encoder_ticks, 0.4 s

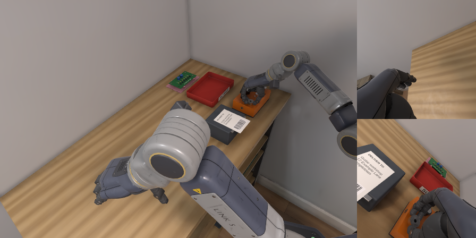R joints 31 -7 19 112 22 -74 -33, 335 -411 72, -1 1 -100, 95 -30 -1, 17, tips 15 31 123, 24 64 125, 6 63 124, -10 41 58, -21 40 53. L joints -4 42 -3 99 -2 -104 6, 553 155 277, 0 0 -100, -100 0 0, 96, tips 15 12 123, 21 -106 124, 4 -106 125, -13 -107 122, -28 -104 102. Torso joints 697. Base. Camera 375 325 697, 26 -66 -71, -96 -28 -9
2405,1973,2266,3318,2297,1202,1678,17,15,31,123,24,64,125,6,63,124,-10,41,58,-21,40,53,2004,2523,2010,3173,2024,867,2116,96,15,12,123,21,-106,124,4,-106,125,-13,-107,122,-28,-104,102,697,0,0,2048

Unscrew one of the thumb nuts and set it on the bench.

2471,2184,2333,3130,2423,849,1097,2,16,44,119,23,56,123,6,57,122,-10,41,57,-21,41,52,2004,2523,2010,3173,2024,867,2116,96,15,12,123,21,-106,124,4,-106,125,-13,-107,122,-28,-104,102,697,0,0,2048
